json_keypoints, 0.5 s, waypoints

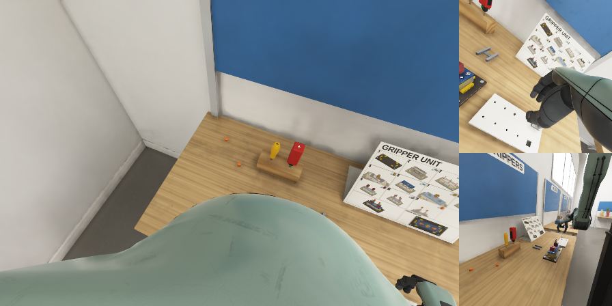R 187 -497 147, 2 0 -100, 99 -17 2, 34, tips 20 30 149, 31 82 150, 8 83 150, -13 48 80. Base. Camera 95 15 942, 49 12 -86, 24 -97 0
{"arm": {"points": [184.5, -496.8, 266.9, 160.1, -492.3, 146.4, 213.2, -501.5, 147.4], "thumb": [19.7, 29.5, 148.6], "index": [30.6, 82.5, 150.0], "middle": [8.2, 82.7, 150.1], "ring": [-13.5, 48.1, 79.7]}, "base": [0.0, 0.0, 0.000]}

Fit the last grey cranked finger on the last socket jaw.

{"arm": {"points": [172.3, -586.8, 236.8, 146.5, -582.3, 116.6, 199.5, -591.8, 116.9], "thumb": [19.8, 29.3, 148.7], "middle": [8.2, 82.8, 150.1], "ring": [-13.5, 48.2, 79.7]}, "base": [0.8, 0.0, 0.000]}
